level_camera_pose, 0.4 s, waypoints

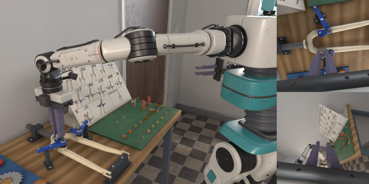R 338 315 1124, -97 0 -23, 0 100 0, 22. L -281 416 640, 0 100 0, 87 0 -49, 13. Base. Camera 513, 0 37 93, 100 -1 0
R584579531403500477500600500022 L430604410500600500587500451013 B500500500

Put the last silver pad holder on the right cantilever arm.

L430603410500600500587500451028
